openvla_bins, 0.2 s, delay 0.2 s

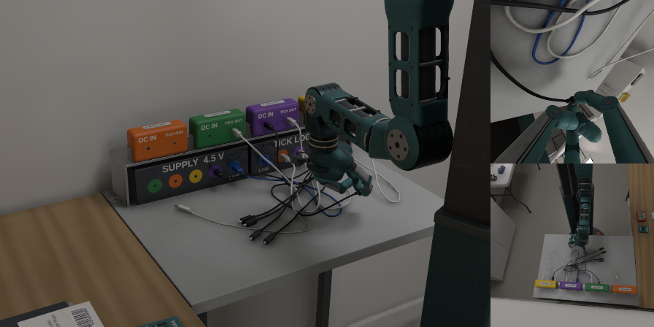R 246 59 1462, 59 57 57, 69 -73 1, 21, tips 0 30 106, 11 6 152, -12 7 152. Base. Camera 1563, 0 -90 -43

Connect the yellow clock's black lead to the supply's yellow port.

108 119 130 132 90 106 10 128 128 128 128 128 128 128 128 128 128 128 128
